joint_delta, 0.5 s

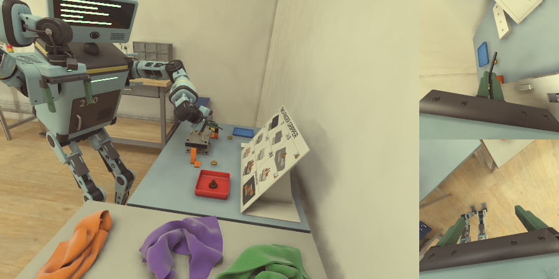R joints 11 135 34 115 133 -81 42, 408 -288 293, 0 0 -100, 0 -100 0, 110. L joints 126 7 -121 65 62 -101 36, 667 229 115, 32 80 -50, -18 -47 -86, 4. Torso joints 389. Base. Camera 1117 -662 531, -42 79 -45, 87 50 7

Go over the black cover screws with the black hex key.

R499500500500500501500500 L542552474652455563504496 B500500500
